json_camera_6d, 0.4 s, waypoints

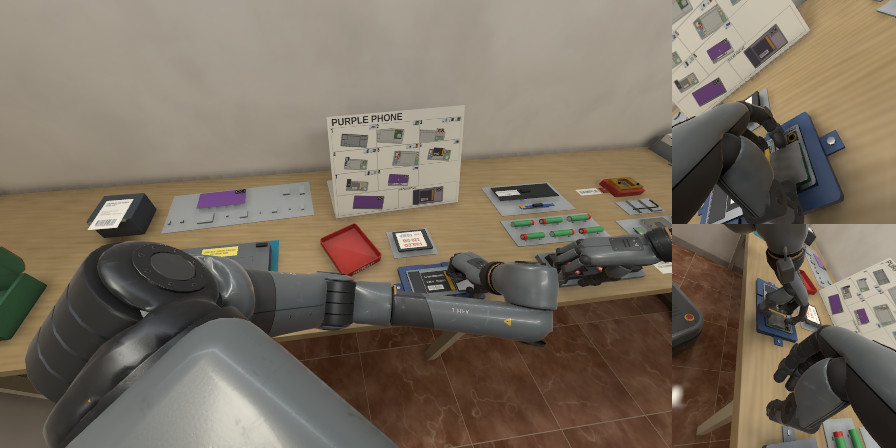R 531 122 565, 1 66 75, -93 -28 25, 21, tips 17 28 124, 25 66 125, 6 66 125, -14 66 121. L 322 149 651, 1 65 76, 28 72 -63, 23, tips 17 -19 107, 26 -74 109, 6 -44 66, -13 -42 59. Base. Head 36 49. Camera 607, 0 -66 -76
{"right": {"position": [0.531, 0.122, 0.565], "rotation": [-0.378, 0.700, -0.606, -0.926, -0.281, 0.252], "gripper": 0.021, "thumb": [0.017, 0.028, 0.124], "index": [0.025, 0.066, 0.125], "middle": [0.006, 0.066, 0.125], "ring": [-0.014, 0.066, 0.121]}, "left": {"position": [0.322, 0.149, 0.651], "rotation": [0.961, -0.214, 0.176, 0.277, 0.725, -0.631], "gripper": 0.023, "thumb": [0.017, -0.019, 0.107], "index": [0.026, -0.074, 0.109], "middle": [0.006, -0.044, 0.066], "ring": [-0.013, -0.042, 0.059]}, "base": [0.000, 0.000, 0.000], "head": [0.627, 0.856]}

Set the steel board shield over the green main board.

{"right": {"position": [0.531, 0.122, 0.565], "rotation": [-0.378, 0.700, -0.606, -0.926, -0.281, 0.252], "gripper": 0.021, "thumb": [0.017, 0.029, 0.124], "index": [0.025, 0.066, 0.125], "middle": [0.006, 0.066, 0.125], "ring": [-0.015, 0.066, 0.121]}, "left": {"position": [0.322, 0.151, 0.653], "rotation": [0.961, -0.214, 0.176, 0.277, 0.725, -0.631], "gripper": 0.009, "thumb": [0.018, -0.022, 0.107], "index": [0.026, -0.070, 0.108], "middle": [0.006, -0.044, 0.066], "ring": [-0.013, -0.042, 0.059]}, "base": [0.000, 0.000, 0.000], "head": [0.625, 0.856]}
